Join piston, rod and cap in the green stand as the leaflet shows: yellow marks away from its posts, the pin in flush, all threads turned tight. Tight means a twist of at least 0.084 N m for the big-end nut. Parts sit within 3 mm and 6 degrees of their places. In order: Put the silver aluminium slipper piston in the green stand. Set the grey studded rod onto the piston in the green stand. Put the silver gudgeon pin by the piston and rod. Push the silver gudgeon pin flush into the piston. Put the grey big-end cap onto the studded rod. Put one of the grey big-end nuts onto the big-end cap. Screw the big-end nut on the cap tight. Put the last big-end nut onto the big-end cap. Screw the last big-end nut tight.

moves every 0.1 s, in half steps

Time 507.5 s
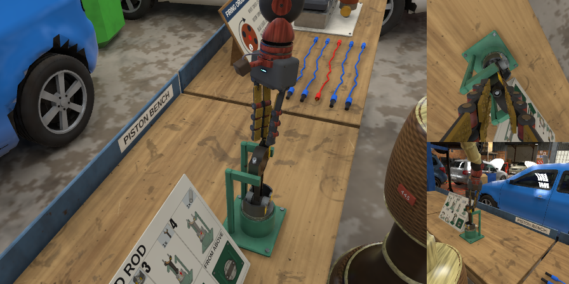C540 R521630412492598482564491424021e611497428

R504496497510386521500
R506496501509386522500
R506496501509386522500
R506496501510386521500
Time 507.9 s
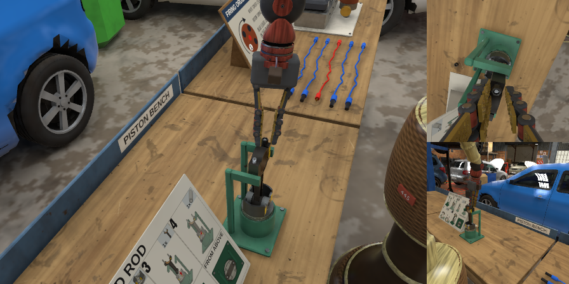C540 R522630412492598482600508499021e611498428

R504496502510388521500
R505498503510388521500
R505498503510386521500
R505498504510386521500
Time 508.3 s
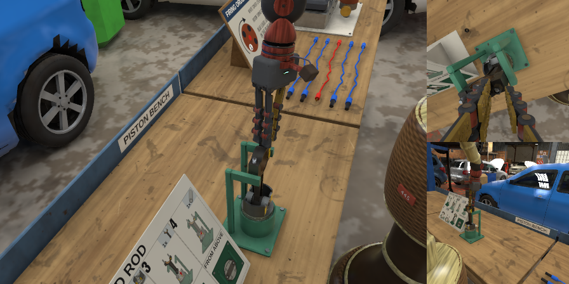C540 R522630412492598482564519574021e612498428

R505498504510386521500
R503498504510386521500e488500501
R503498504509386522500
R500498504509388522500
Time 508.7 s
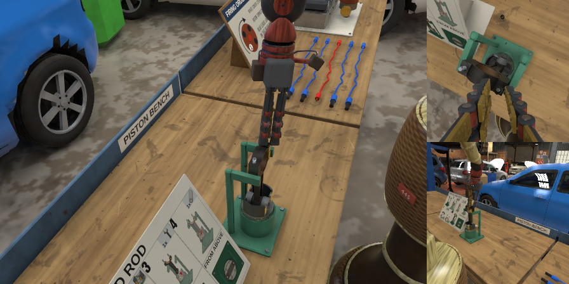C540 R522630413492598482483517597021e612498428

R500500504510388521500
R501498503510386521500
R501500503510386521500
R499498502509386522500
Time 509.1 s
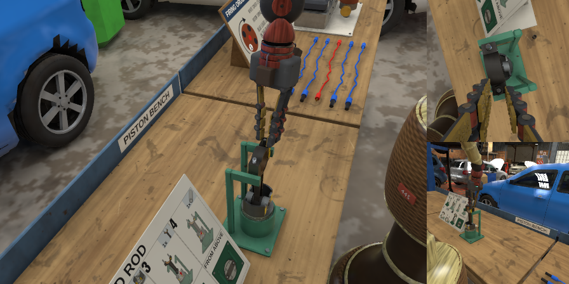C540 R522631414492598482414503551021e611499429

R499498502509390522487
R500498500508404520500
R500498500508424515500
R500498500505456509500
